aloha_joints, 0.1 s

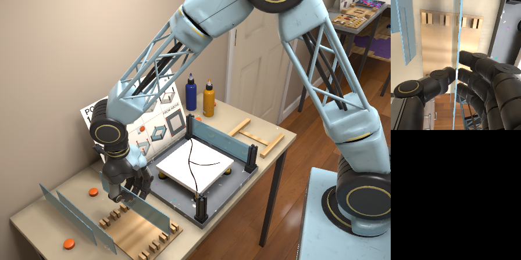R joints 1 29 16 112 -18 45 133, 645 98 166, -2 -10 -100, -28 -95 10, 0, tips 0 -11 175, 30 9 177, 0 9 178, -30 9 177. Torso joints 551. Base. Camera 251 622 897, 27 -73 -62, -94 -35 0
[0.020, 0.498, 0.282, 1.949, -0.318, 0.778, 2.326, 0.00, 0.000, -0.011, 0.175, 0.030, 0.009, 0.177, 0.000, 0.009, 0.178, -0.030, 0.009, 0.177, 0.551, 0.000, 0.000, 0.000]

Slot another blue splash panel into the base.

[0.137, 0.442, 0.329, 1.949, -0.326, 0.814, 2.043, 0.00, 0.000, 0.013, 0.161, 0.030, -0.003, 0.172, 0.000, -0.004, 0.171, -0.030, -0.003, 0.172, 0.551, 0.000, 0.000, 0.000]
